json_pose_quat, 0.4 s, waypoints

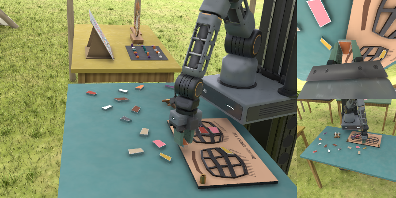R 414 181 855, 0 0 -100, -100 -8 0, 29. Base. Camera 1001 1039 1441, -42 -81 -40, -90 44 5
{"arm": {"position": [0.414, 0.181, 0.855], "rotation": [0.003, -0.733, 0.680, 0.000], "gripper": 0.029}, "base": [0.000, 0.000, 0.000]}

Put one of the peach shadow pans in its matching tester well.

{"arm": {"position": [0.312, 0.157, 0.852], "rotation": [0.001, -0.641, 0.768, 0.000], "gripper": 0.001}}
